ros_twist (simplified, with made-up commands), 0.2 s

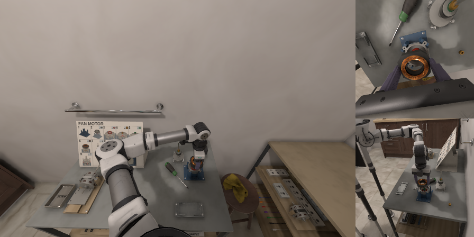R 620 -216 132, 0 0 -100, 97 -26 0, 69. Base. Camera 256 -20 713, 79 -19 -58, -23 -97 0

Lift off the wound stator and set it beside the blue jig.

twist: {linear: {x: -0.171, y: -0.073, z: -0.041}, angular: {x: 0.00, y: 0.00, z: 0.00}}
gripper: {position: 0.059}
cmd_vel: {linear: {x: 0.000, y: 0.000}, angular: {z: 0.00}}
